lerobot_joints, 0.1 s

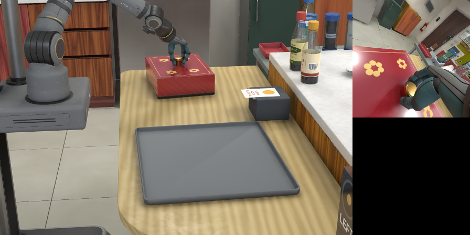R joints -71 42 -46 97 69 22 -46, 497 323 94, 2 2 -100, 86 52 3, 25, tips 12 19 104, 20 57 106, 5 55 105. Torso joints 476. Base. Camera 338 -1766 745, 6 92 -39, 100 -8 -1
{"j1.pos": -71.1, "j2.pos": 42.4, "j3.pos": -45.7, "j4.pos": 97.2, "j5.pos": 69.4, "j6.pos": 22.2, "j7.pos": -46.4, "grip.pos": 31, "thumb_x.pos": 12.0, "thumb_y.pos": 18.7, "thumb_z.pos": 104.4, "index_x.pos": 20.3, "index_y.pos": 56.7, "index_z.pos": 105.7, "middle_x.pos": 4.9, "middle_y.pos": 55.3, "middle_z.pos": 104.9, "t1.pos": 476.2, "forward.pos": 0.0, "left.pos": 0.0, "turn_left.pos": 0.0}

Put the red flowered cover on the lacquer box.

{"j1.pos": -73.7, "j2.pos": 41.1, "j3.pos": -49.6, "j4.pos": 96.5, "j5.pos": 65.2, "j6.pos": 25.1, "j7.pos": -41.9, "grip.pos": 67, "thumb_x.pos": 13.0, "thumb_y.pos": 2.7, "thumb_z.pos": 104.4, "index_x.pos": 20.3, "index_y.pos": 74.7, "index_z.pos": 104.7, "middle_x.pos": 4.9, "middle_y.pos": 74.3, "middle_z.pos": 104.9, "t1.pos": 476.3, "forward.pos": 0.0, "left.pos": -0.1, "turn_left.pos": 0.0}
